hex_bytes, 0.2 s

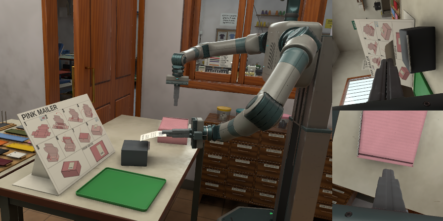R 79 371 1665, 0 100 0, -100 0 6, 0. L 18 402 1195, -100 6 -4, 6 100 0, 0. Base. Camera 535, 1 24 97, 100 -6 0

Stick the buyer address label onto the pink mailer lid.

800800800800800800FF3800800800800800800FFF800800800
